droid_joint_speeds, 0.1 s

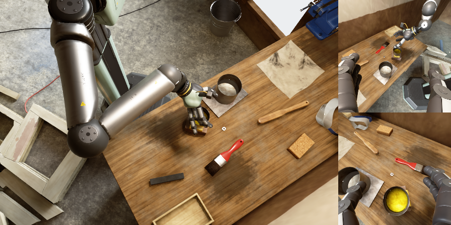R joints 77 69 -95 133 -56 -54 -125, 525 -287 239, 69 -7 -72, -11 -99 -1, 111, tips 0 -65 145, 23 63 147, 0 64 147, -23 102 129. L joints 93 45 -69 88 -72 41 148, 570 80 508, -7 -81 -58, -100 6 4, 126, tips 0 76 145, 23 -74 147, 0 -74 147, -23 -74 147. Torso joints 929. Camera 461 -633 1106, -9 32 -94, 97 24 -1

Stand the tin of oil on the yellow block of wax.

[0.01, -0.06, -0.01, 0.02, -0.11, -0.08, 0.08, 0.12, 0.000, 0.000, 0.000, 0.000, 0.000, 0.000, 0.000, 0.000, 0.000, 0.000, 0.000, 0.000, 0.00, 0.00, -0.01, -0.01, 0.00, 0.00, -0.01, 0.00, 0.000, 0.000, 0.000, 0.000, 0.000, 0.000, 0.000, 0.000, 0.000, 0.000, 0.000, 0.000, 0.000]
